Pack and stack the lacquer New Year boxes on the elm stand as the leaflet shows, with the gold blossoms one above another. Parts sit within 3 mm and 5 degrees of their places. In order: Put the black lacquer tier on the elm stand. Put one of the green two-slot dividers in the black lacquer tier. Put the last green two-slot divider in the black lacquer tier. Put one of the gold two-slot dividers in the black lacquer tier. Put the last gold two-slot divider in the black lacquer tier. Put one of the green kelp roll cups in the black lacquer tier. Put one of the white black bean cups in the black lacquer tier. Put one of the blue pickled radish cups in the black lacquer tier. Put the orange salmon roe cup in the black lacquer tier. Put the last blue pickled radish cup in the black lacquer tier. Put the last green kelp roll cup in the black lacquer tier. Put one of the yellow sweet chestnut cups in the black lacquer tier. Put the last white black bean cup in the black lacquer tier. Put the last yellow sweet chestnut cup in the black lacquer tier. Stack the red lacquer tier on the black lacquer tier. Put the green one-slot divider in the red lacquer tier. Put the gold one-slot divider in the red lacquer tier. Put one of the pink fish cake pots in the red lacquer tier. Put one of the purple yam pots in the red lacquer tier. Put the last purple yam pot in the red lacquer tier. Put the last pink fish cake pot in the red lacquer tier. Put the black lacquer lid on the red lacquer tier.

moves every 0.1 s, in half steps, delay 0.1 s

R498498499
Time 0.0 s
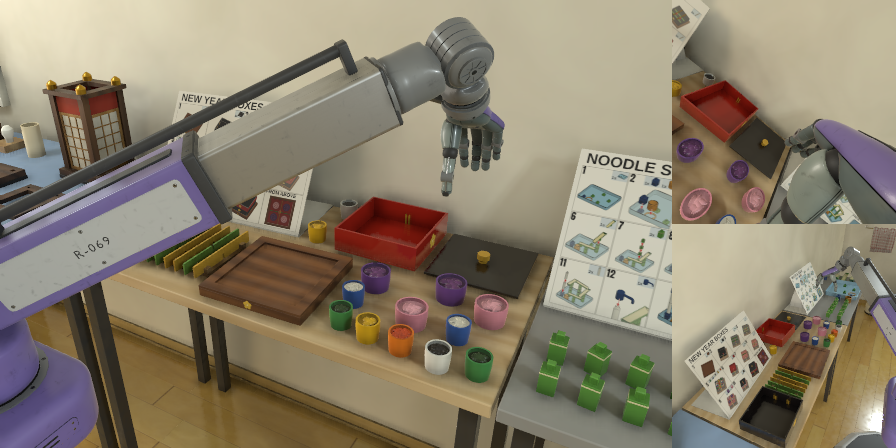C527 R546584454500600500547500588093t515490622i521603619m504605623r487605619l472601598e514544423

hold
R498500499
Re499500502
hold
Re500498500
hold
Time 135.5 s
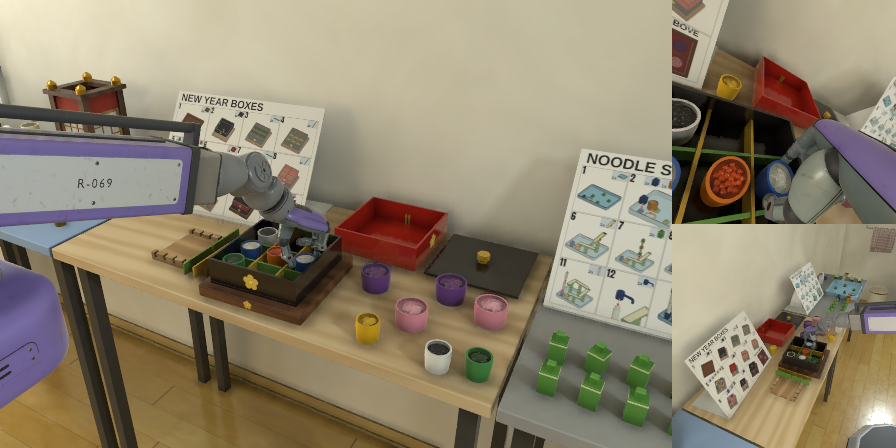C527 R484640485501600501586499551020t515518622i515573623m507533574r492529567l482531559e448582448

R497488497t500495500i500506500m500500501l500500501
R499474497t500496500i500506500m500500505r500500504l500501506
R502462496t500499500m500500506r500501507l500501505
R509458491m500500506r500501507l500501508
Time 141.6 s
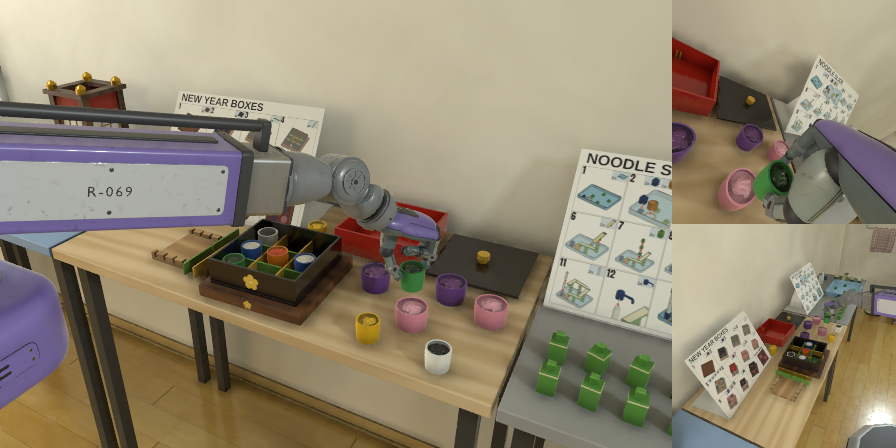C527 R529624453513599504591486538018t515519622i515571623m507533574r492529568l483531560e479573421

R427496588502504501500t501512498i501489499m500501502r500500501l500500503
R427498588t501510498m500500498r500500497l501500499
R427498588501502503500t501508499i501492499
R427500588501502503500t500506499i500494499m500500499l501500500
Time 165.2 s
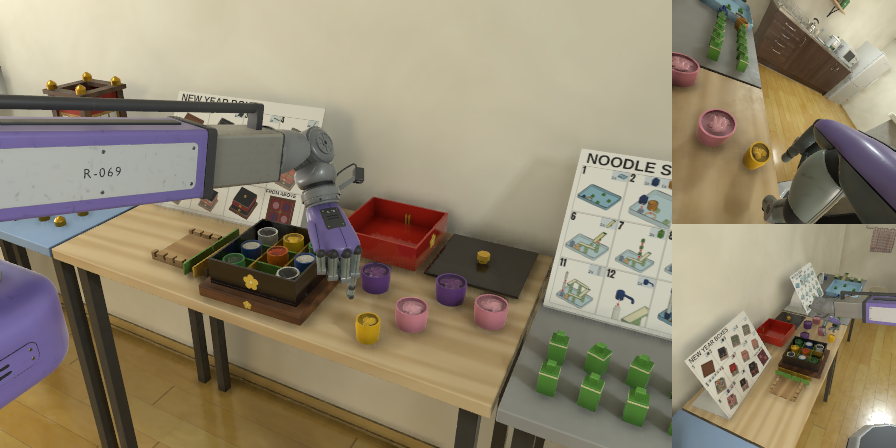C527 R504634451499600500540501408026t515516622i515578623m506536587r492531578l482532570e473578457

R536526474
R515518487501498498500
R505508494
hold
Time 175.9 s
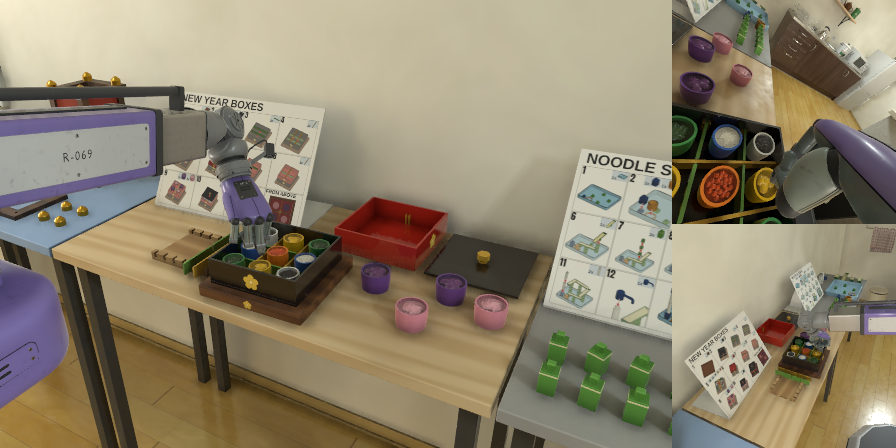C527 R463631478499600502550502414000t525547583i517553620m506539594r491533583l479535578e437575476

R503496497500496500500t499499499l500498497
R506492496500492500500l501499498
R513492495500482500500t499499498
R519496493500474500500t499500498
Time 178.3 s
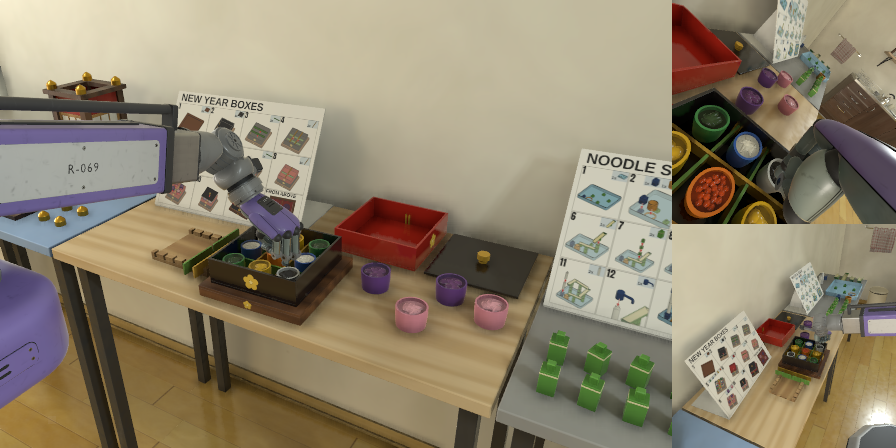C527 R475636474499600499591501458000t521545580i518550619m506537587r491531578l480532571e438579461

hold
R502502496
hold
R502502496
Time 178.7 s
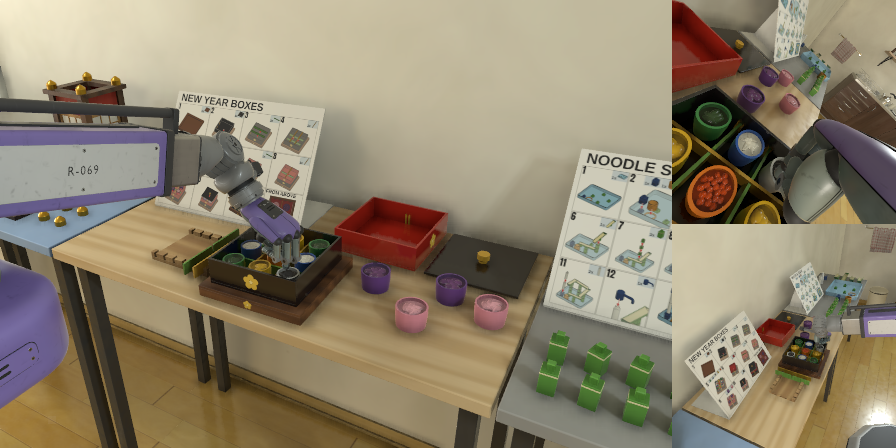C527 R475637474499600499591501458000t521545580i518549619m506537587r491531578l480532571e438580461

hold
R502500496
Ri500502501
R499494497
R499488497
R501478498
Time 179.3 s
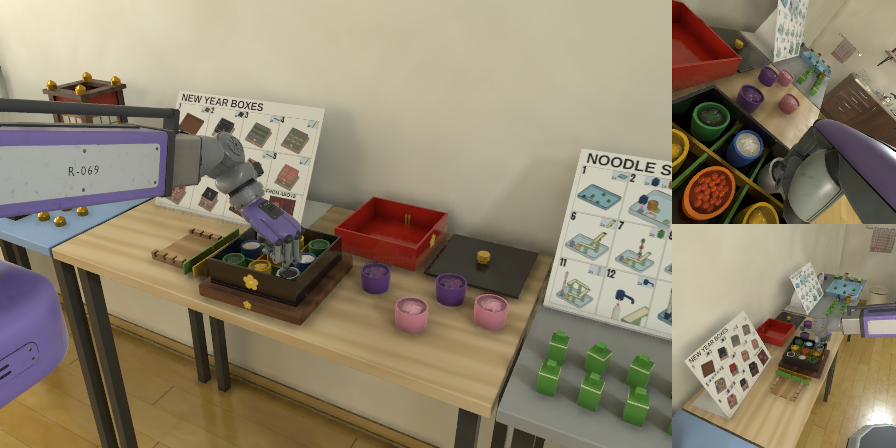C527 R475637473499600499591501458000t521545580i518550619m506537587r491531578l480532571e438580460

R501472498
R500476500
Ri500499500
hold
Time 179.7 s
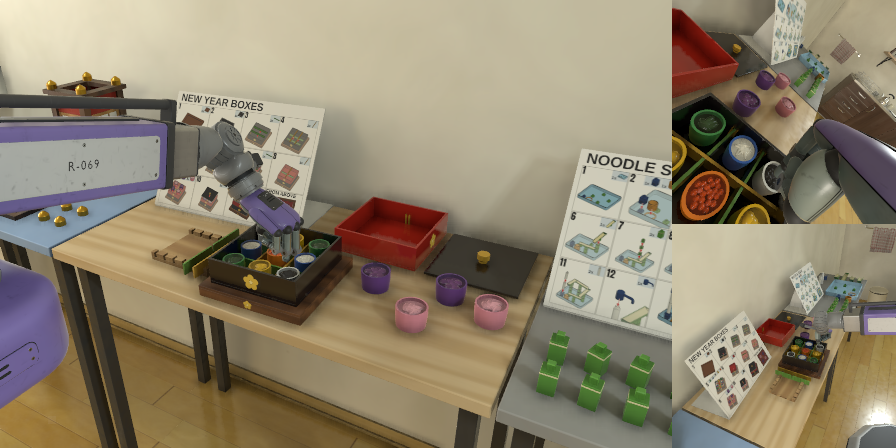C527 R475633473499600499591501458000t521545580i518550619m506537587r491531578l480532571e438576460

hold
R498502499
R498506499
R498514499
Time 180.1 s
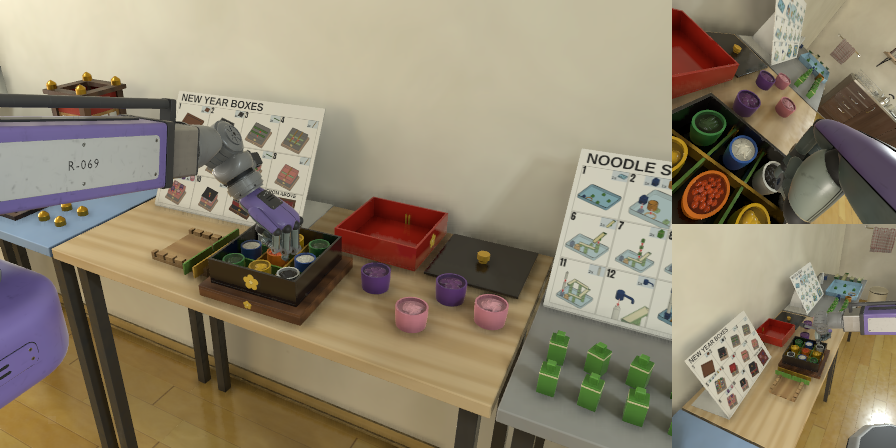C527 R475632474499600499591501458000t521545580i518550619m506537587r491531578l480532571e438576460

R498518499
R500516500
R501512498
R501510498
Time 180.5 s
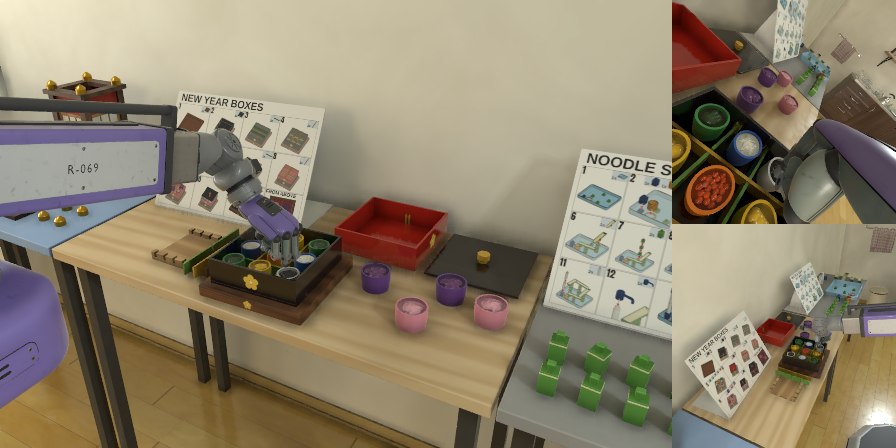C527 R474636474499600499591501458000t521545580i518550619m506537587r491531578l480532571e438579461

R501506498
R502502496
hold
R502502496
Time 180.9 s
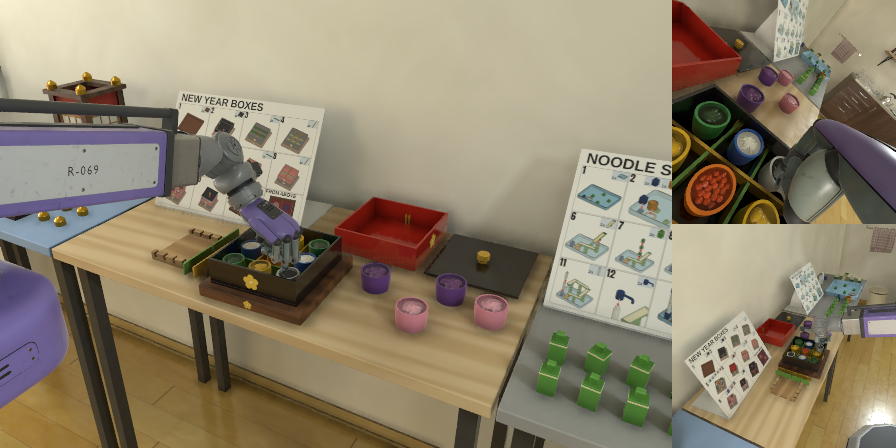C527 R474637474499600499591501458000t521545580i518549619m506537587r491531578l480532571e438580460

R503500497i499501500
R502500496
Ri499502501
R501494498
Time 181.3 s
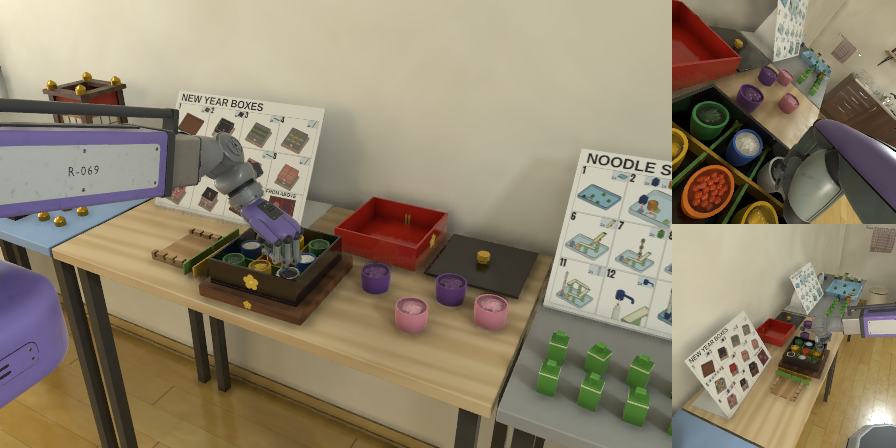C527 R475637473499600499591501458000t521544580i518548619m506537587r491531578l480532571e438580460

R501488498i499502501
R501478498i500501500
R501470498
R500476500i500499500
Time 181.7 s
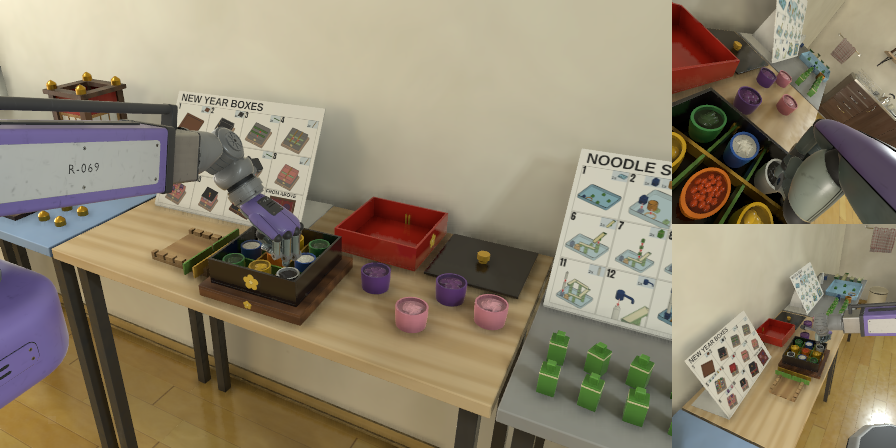C527 R475635473499600499591501458000t521545580i518550619m506537587r491531578l480532571e438578460

Ri500498500
R501498498
Ri500499500
Ri500501500
hold
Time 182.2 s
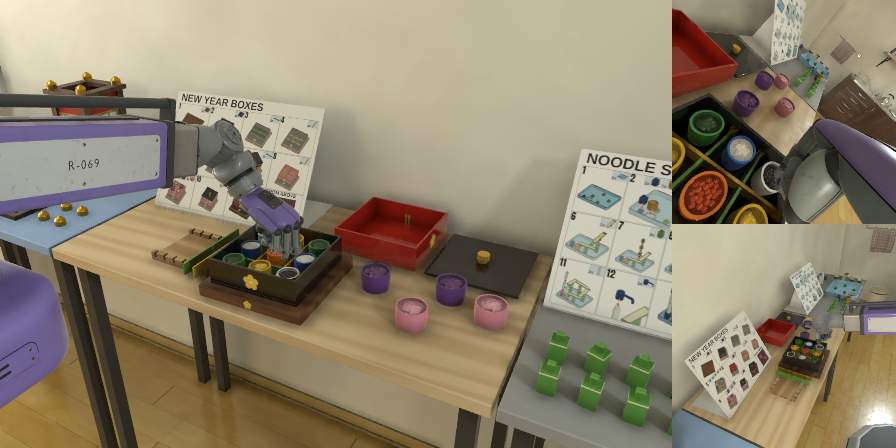C527 R475632473499600499591501458000t521544580i518549619m506537587r491531578l480532571e438576460

hold
R495502498
R491508496
R492514494
R497518497
R501516498
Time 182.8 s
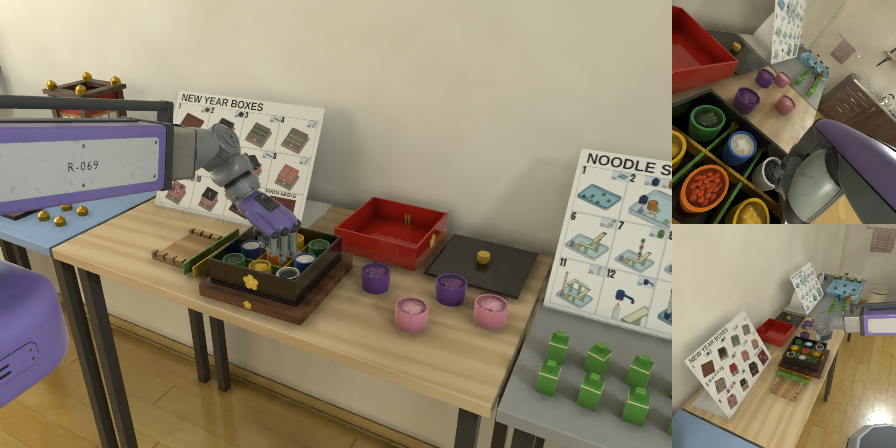C527 R473634472499600499591501458000t521544580i518550619m506537587r491531578l480532571e437577459

R502514501
R501510498
R501506498
R502502496
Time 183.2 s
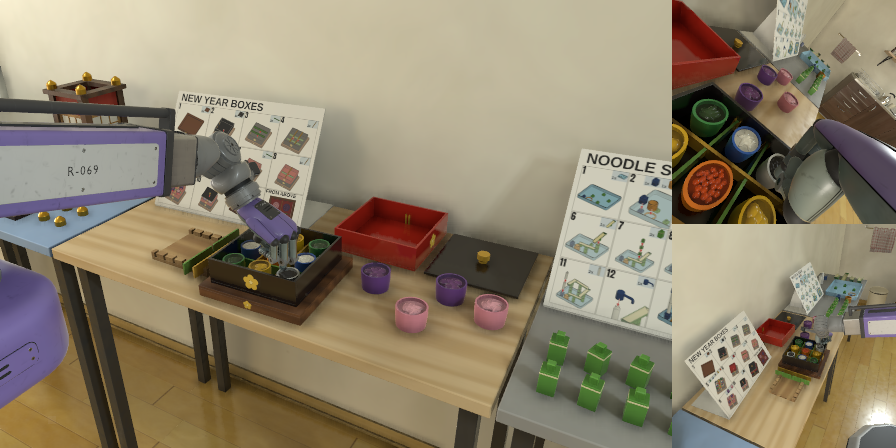C527 R473637473499600499591501458000t521544580i518550619m506537587r491531578l480532571e437580459

R503502497
R503502497
R503500497
hold
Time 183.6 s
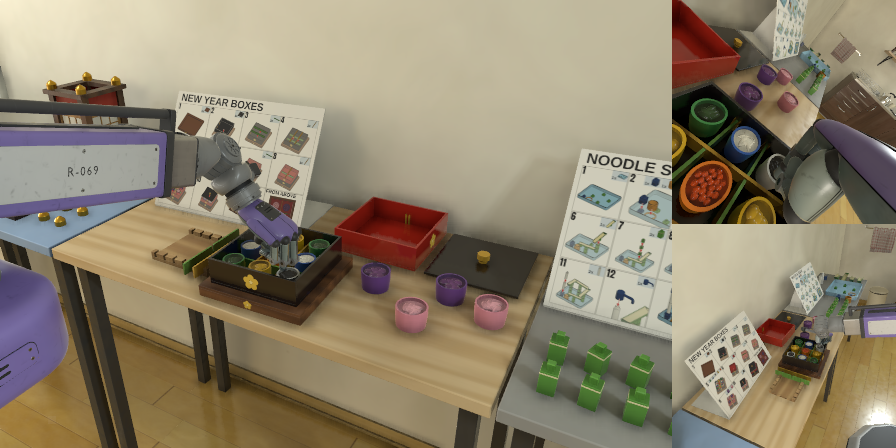C527 R474637472499600499591501458000t521544580i518548619m506537587r491531578l480532571e437580459

hold
R501494498i499503501
R501488498
R501478498i500501500
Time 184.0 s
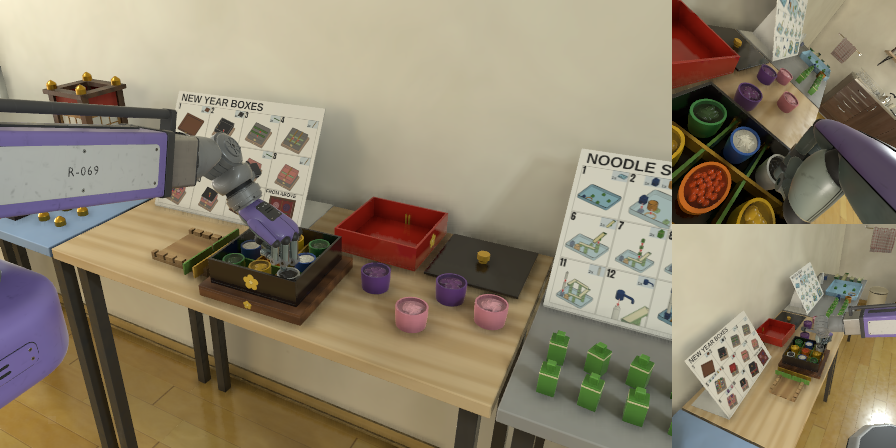C527 R474637472499600499591501458000t521544580i518550619m506537587r491531578l480532571e437579459

R501472498i500499500
R501478498
R501488498
hold
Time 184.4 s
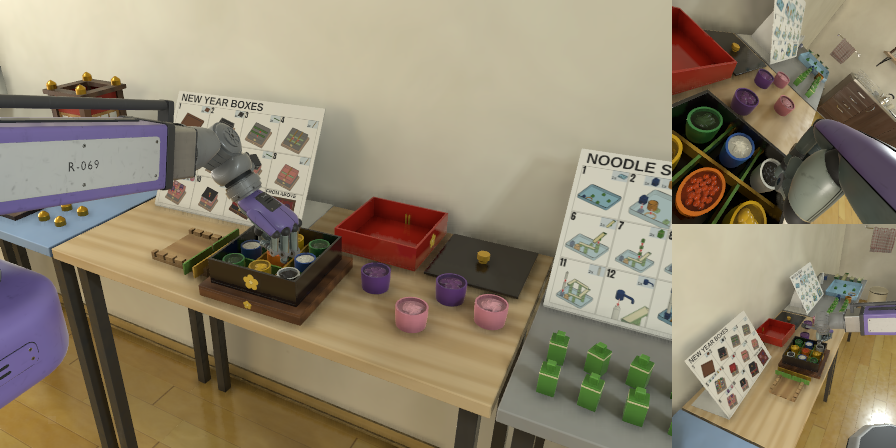C527 R474632472499600499591501458000t521545580i518550619m506537587r491531578l480532571e437576459

hold
hold
R500496500
R500494500
hold
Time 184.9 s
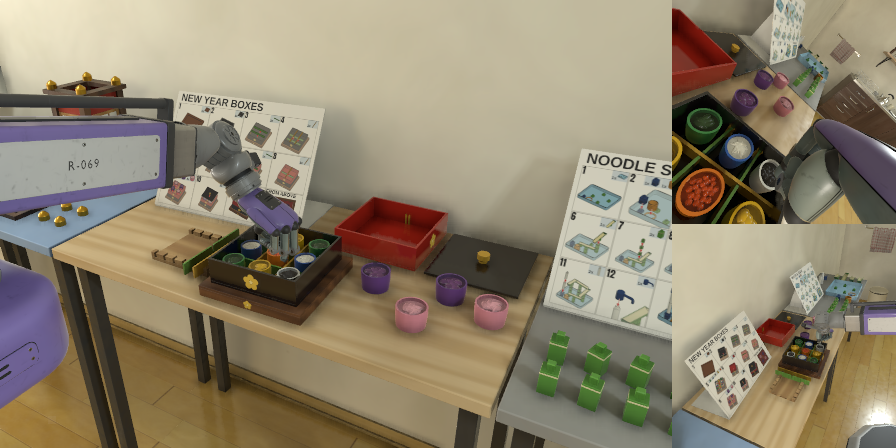C527 R474632472499600499591501458000t521544580i518550619m506537587r491531578l480532571e437575459

hold
R501498498
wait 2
Rt499500506i499508502m500502503r500500501
Rt497491525i499523504m499512519r499504514l500501503
Rt495467539i501541502m498539534r497523535l496513523
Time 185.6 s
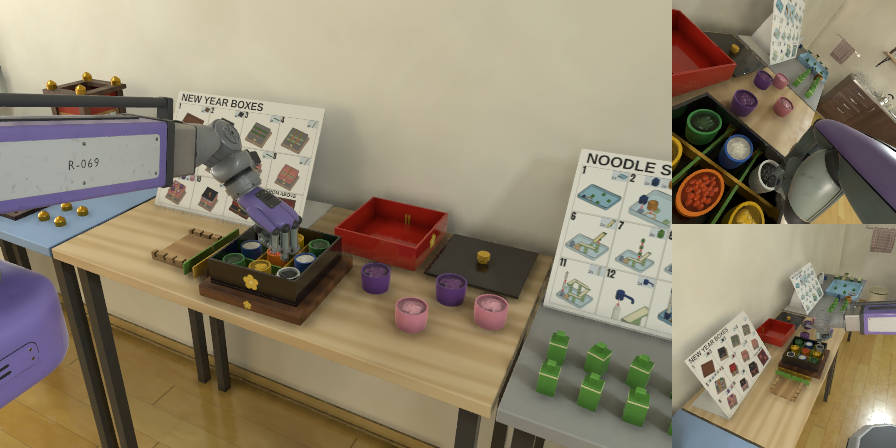C527 R474631472499600499591501458000t521545581i517551620m506537587r491531578l480532571e437575459

Rt495449534i503539499m498560531r497556541l493540534
Ri504530496m499555516r498560528l492561524
Rt499475503i503516496m500529503r499551507l495555505
Rt499489499m500513499r500523498l499529495
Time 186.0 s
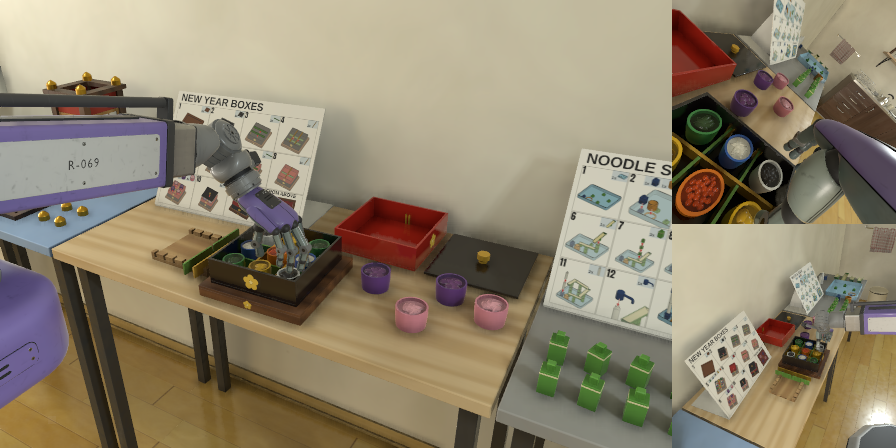C527 R474631472499600499591501458078t516501623i519596621m504592624r487579623l473568606e437575459

Rr500512496l500512495
R501496498t499501500i500499500m500498500r500503498l500499501
R505488502501496498500t500506500i500496501m500492500r500498499l500495502
R511480505499490497500t500510500i500493502m500489500r500493500l500492504
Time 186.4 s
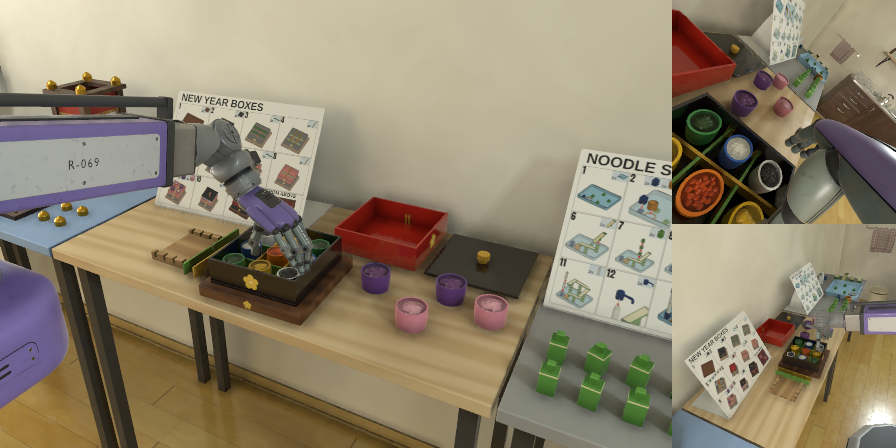C527 R474631472499600499591501458093t515491622i521603619m504604623r487604620l472598600e437575459

R518478513500480496500t500511500i500491503m500489500r500490500l501492503
R527482519498474495500t500511500i500492502m500489500r500490500l501494502
R532486521497468492500t500511500i500492502m500489500r500489500l500493502
R535490525498464490500t500510500i500492501m500489500r500489500l500493502
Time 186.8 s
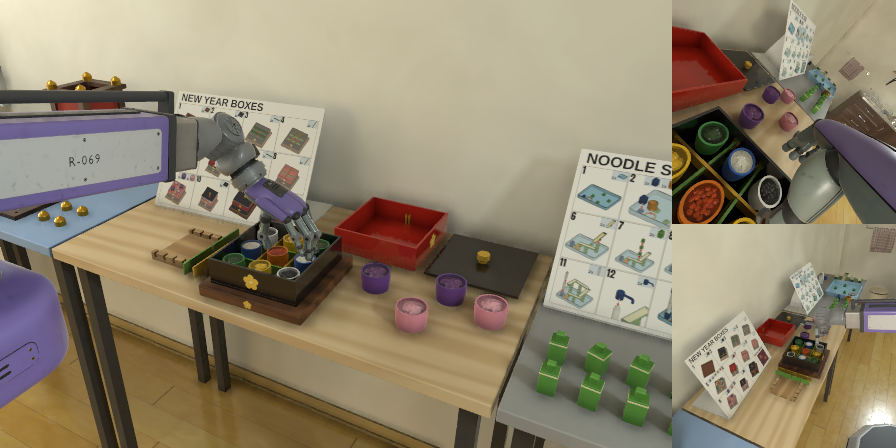C527 R479627475502600498596497472070t515505622i521592622m504588623r488592620l473587605e438572458

R538494524500464491500t500507500i500491501m500489500r500489500l500494502
R539498524501464492500t500506500i500490500m500489500r500490500l500494502
R537500525502462490500t500505500i500489500m500489500r500489500l500492501
R537500525500462489500t500506500i500489500m500495500r500489500l500490501
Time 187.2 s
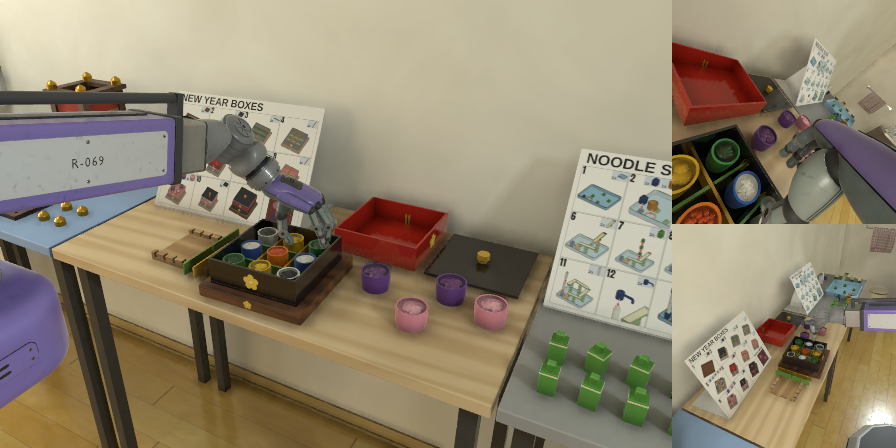C527 R486626480508600498600492495050t515514622i521583623m504576623r488580620l472580607e442573457

R538500524502464490500t500507500i500489500m500496500r500495500l500495501
R538500524504464491500t500507500i500495500r500495500l500496500
R538502524504462491500t500508500i500496500
R537502525504462491500t500502499i500495500m500498500
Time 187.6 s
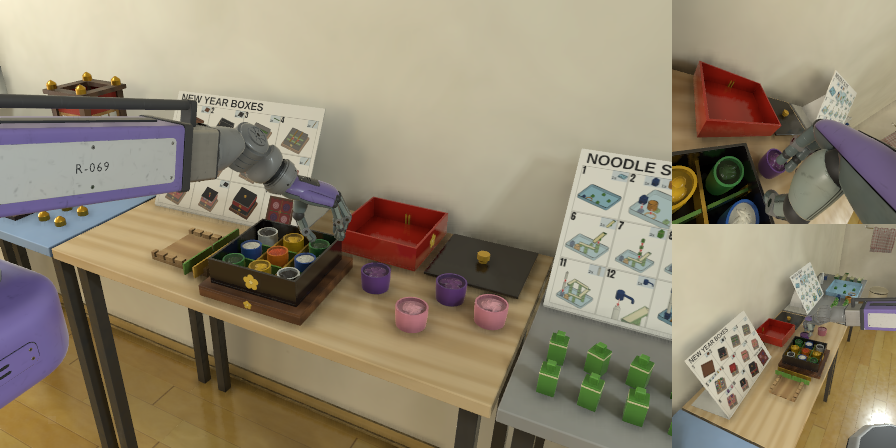C527 R495626487515599503596485524032t515523622i521570623m504569623r488570620l472571608e447575455

R538502524504464491500t501512496i500490499m500495499
R538504524506464492500t500501500i500499500m500499500
R538504524506462492500t500500501i500503500m500502500
R538504524506462492500
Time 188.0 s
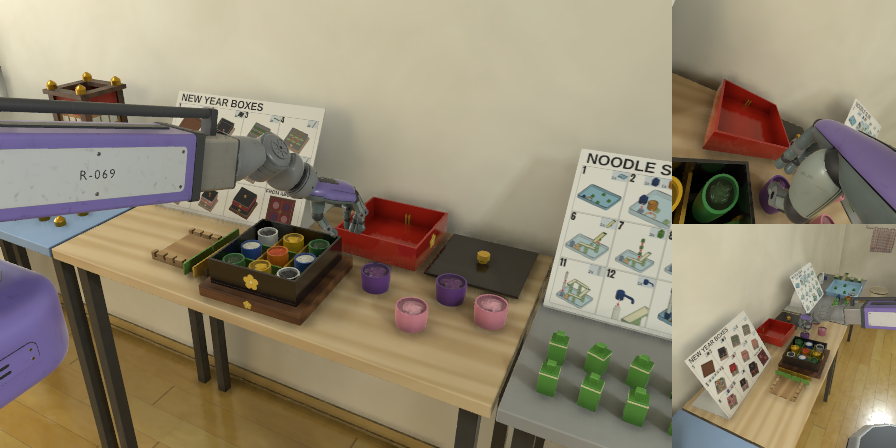C527 R502627492519598510585479548021t516529621i521564623m504566623r488568620l472570607e455577452

R538504524508462493500
R538506522508464493500
R540506523508464493500
R538506522509464495500
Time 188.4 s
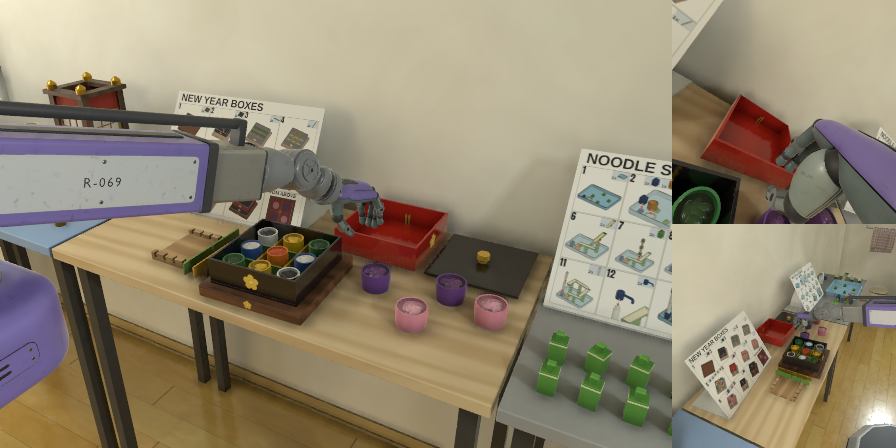C527 R510629498521596519568472568027t515527622i521568623m504569623r488568620l472570607e466581449

R538508522509464495500
R540510523509464495500
R538512522509464495500
R535512520510466498500
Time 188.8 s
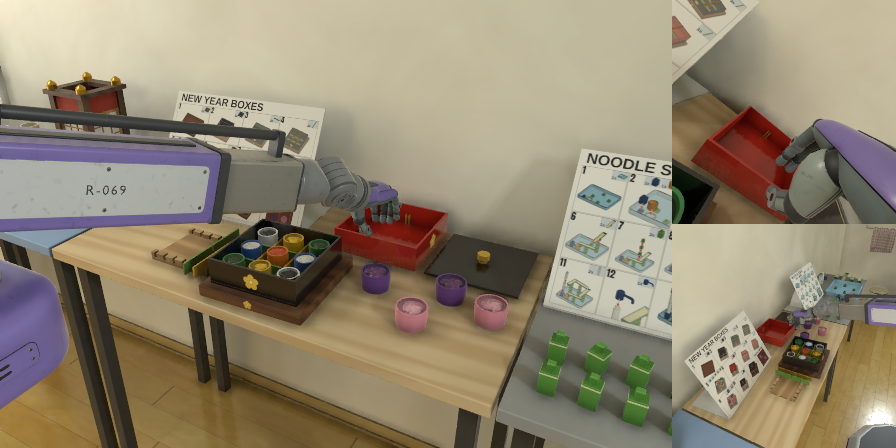C527 R518631503518594528547466582027t515527622i521568623m504569623r488568620l472570607e480585448

R526514516508474497500
R519516511507484499500
R508512506504492500500
hold
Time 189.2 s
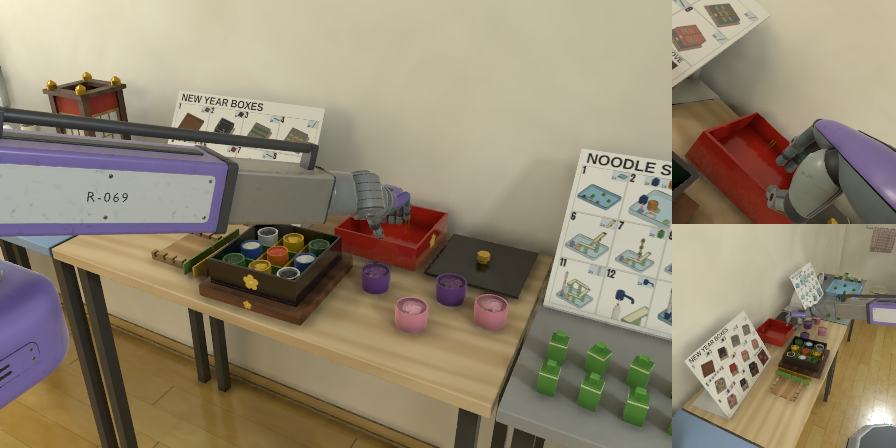C527 R523634507515593535533462586027t515527622i521568623m504569623r488568620l472570607e491590449

hold
hold
hold
R501516498
R501534498
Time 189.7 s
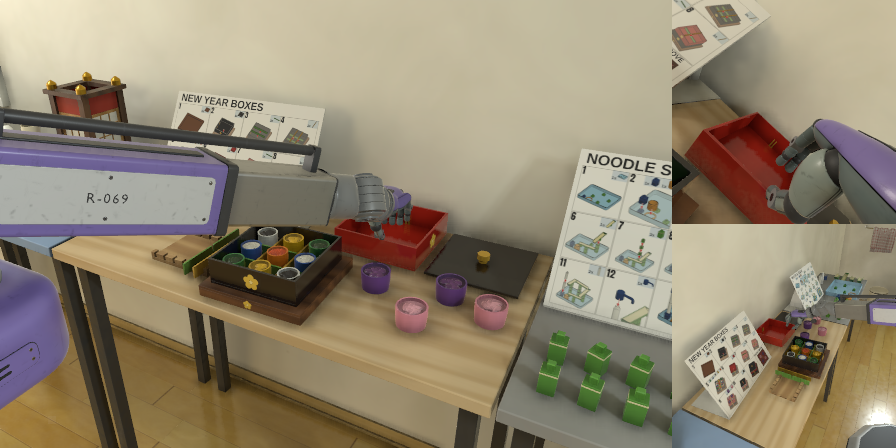C527 R523634507514592536532461586027t515527622i521568623m504569623r488568620l472570607e492591449

R501546498
R500548500
R498546499
R498536499
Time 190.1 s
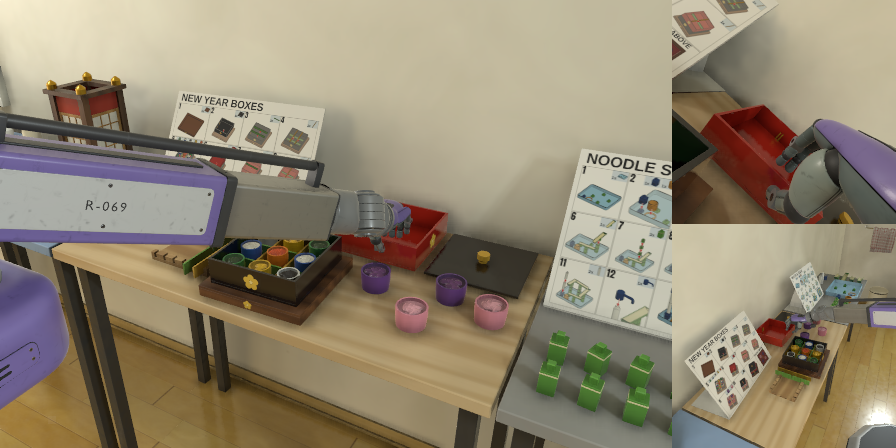C527 R523643507514592536532461586027t515527622i521568623m504569623r488568620l472570607e493599449

R499522497
hold
hold
hold
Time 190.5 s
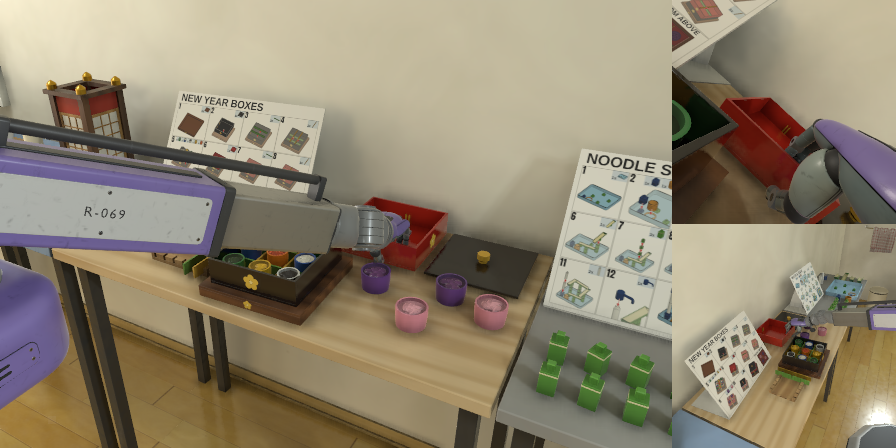C527 R523649507514592536532461586027t515527622i521568623m504569623r488568620l472570607e493603449

hold
Rt500502500i500498500m500499500r500497500l500497500
Rt500506500i500495500m500495500r500494500l500494500
Rr500494500l500494500
Rt500505500i500495499m500495500r500494500l501495500
Rt500505500i500499500m500495500r500494500l501496500
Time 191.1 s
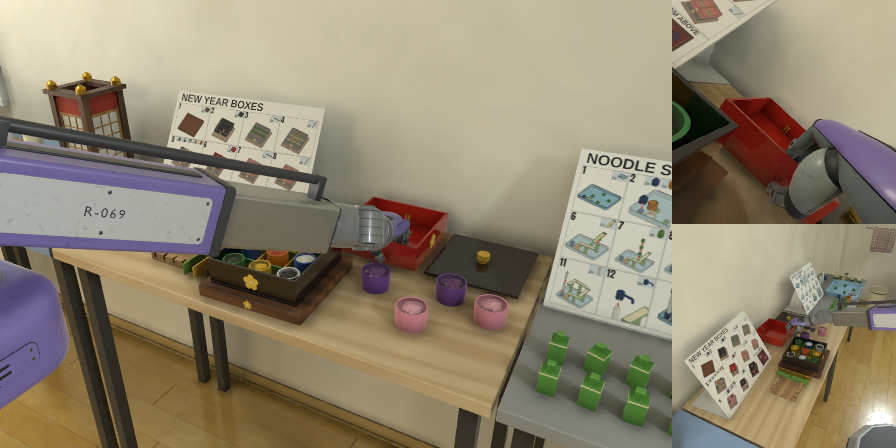C527 R523648507514592536532461586018t515532622i521565623m504564623r488562620l472565607e493603449

Rt500504500m500495500r500494500l500496500
Rt500504500i500501500m500495500r500494500
Rt499504500m500495500r500494500l500497500
Rt499505500m500495500l500497500
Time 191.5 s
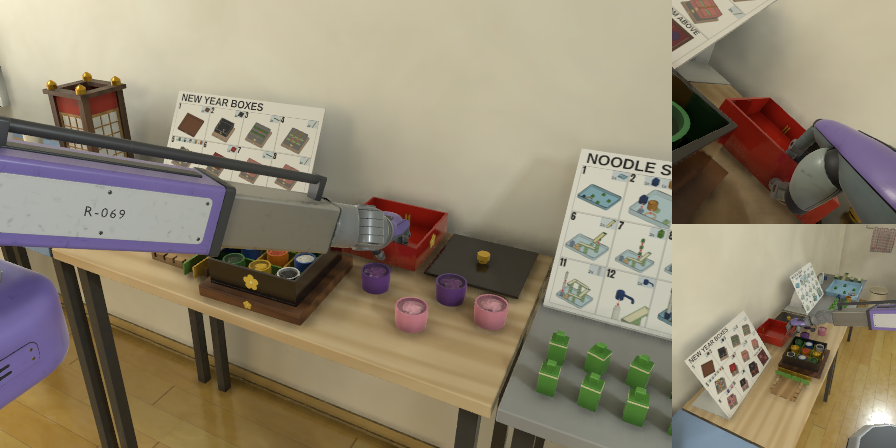C527 R523648507514592536532462586011t516536622i521565623m504558623r488555620l472560608e493603449

Rt500500499m500495500l500497500
Rt500502499i500497500m500499500r500501499l500497500
Rt501510496i500493499m500499499l501500500
Rt502518493i500490498m500498498l501499500
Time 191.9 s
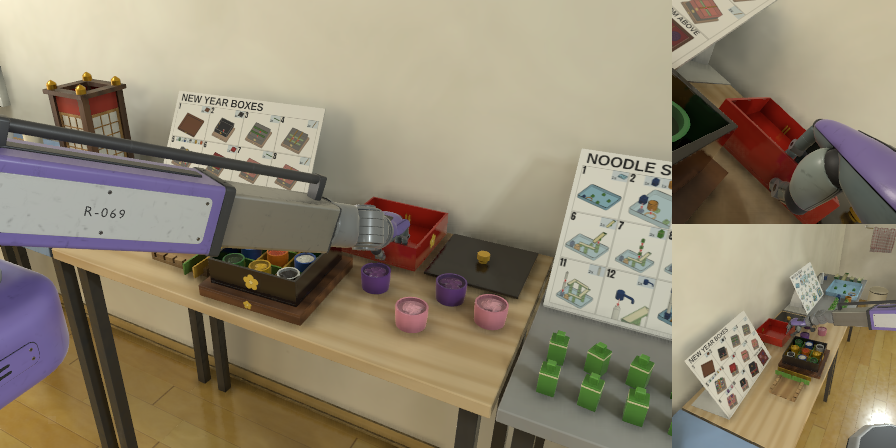C527 R523648507514592536532462586008t515536622i521564623m504554623r487553620l472558608e493603449

Rt502522490i500488497m500496497r500499499l501498500
hold
Rt502521491
R500494500i499494498
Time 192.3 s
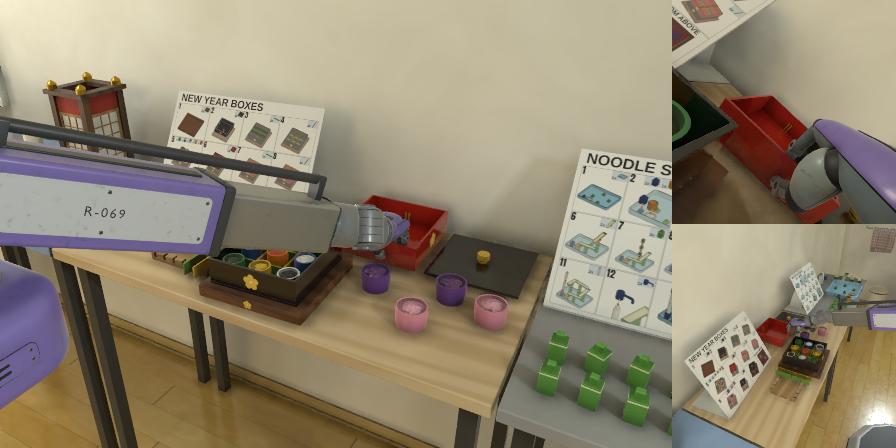C527 R523649507514593535532462587003t516539622i521560622m504554622r487553619l472557608e493603449

R500480500i499495499m501496499
R498464499
R495446498
R491434496503504499500i500489497m500496498
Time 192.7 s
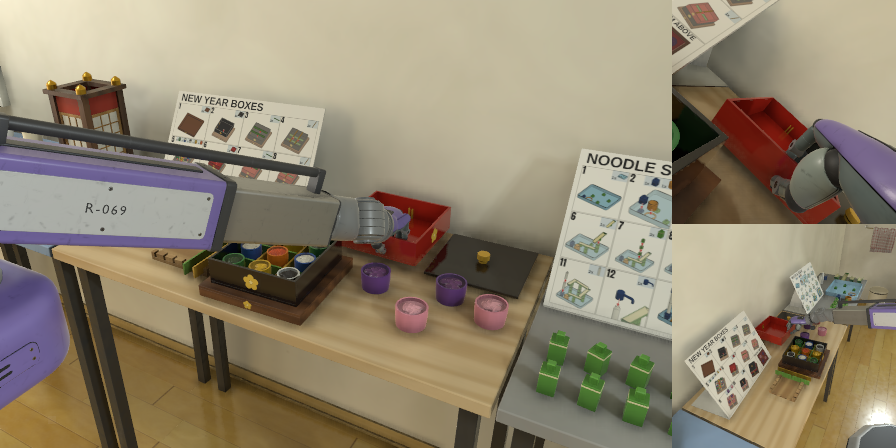C527 R523644507514593535533462587004t516539622i521562623m505554622r487553619l473557607e493600449

R476424496504514500500
R457426494504522500500i500492498
R444440492504528500500
R441458491504532500500
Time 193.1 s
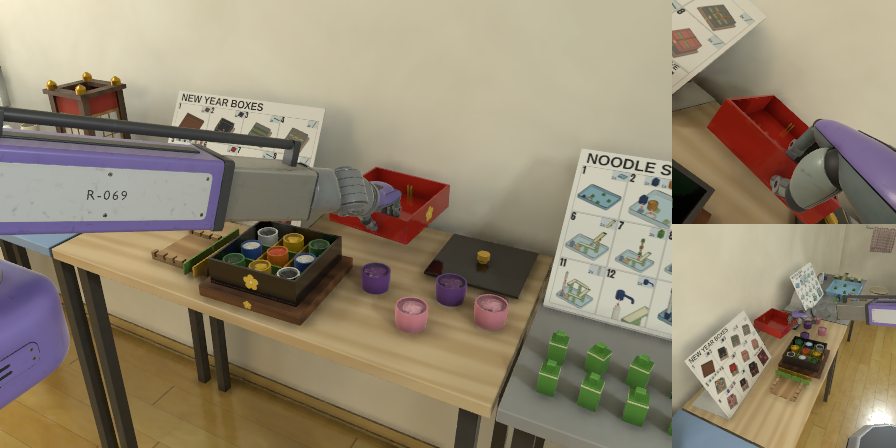C527 R517630506518592534542462582002t516540622i521560622m504554622r487553619l473556607e485588448

R446472493504530500500
R451480496504526500500
R453484497504526500500
R456488496504524500500
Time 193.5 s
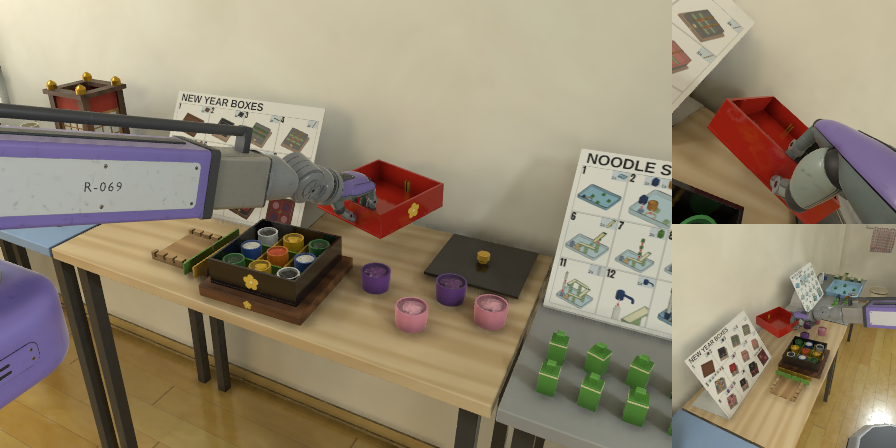C527 R507626505524592531558461571003t516539622i521561622m504554622r487553619l473556607e467583449

R456488496504524500500t501519491l500499500
R455492493504524500500
R449492492505528498500
R444492492503532497500
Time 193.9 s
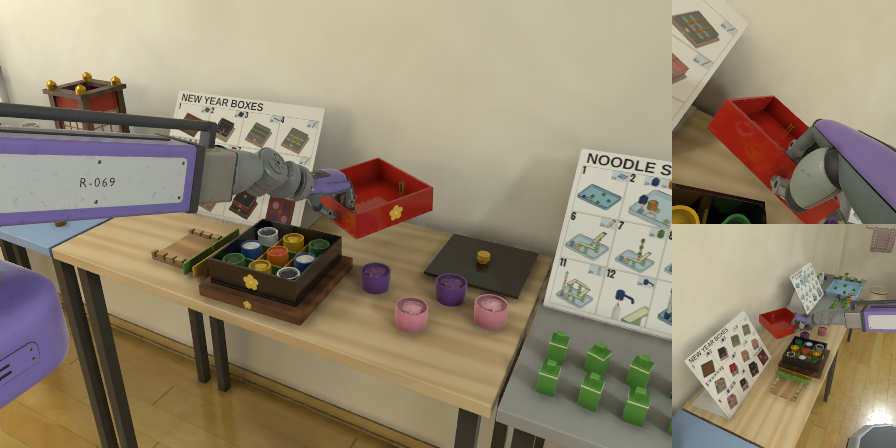C527 R497624504529591529570460559003t515539622i521561622m504554622r487553619l472556607e454582450

R440492493503536497500
R440494493505536498500
R441496491505534498500
R442498492503534497500
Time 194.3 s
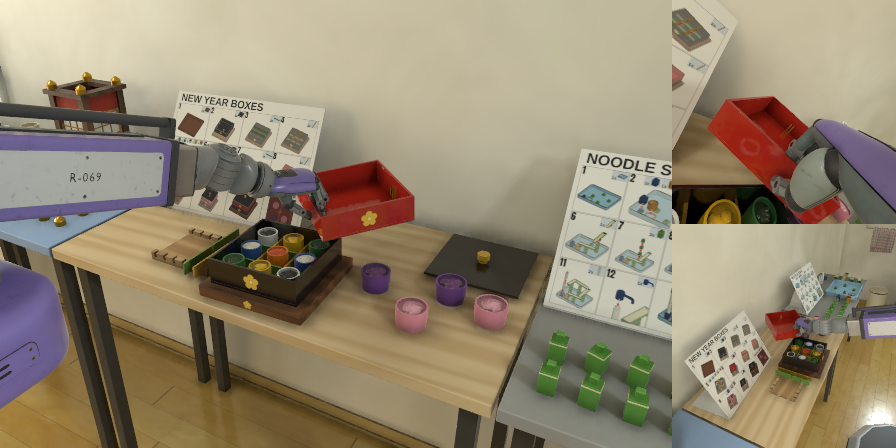C527 R485623502536590523582458539003t515539622i521561622m504554622r487553619l472556607e438582454

R442498492502534496500
R440500493502534496500
R440500493503534499500
R440500493503536499500
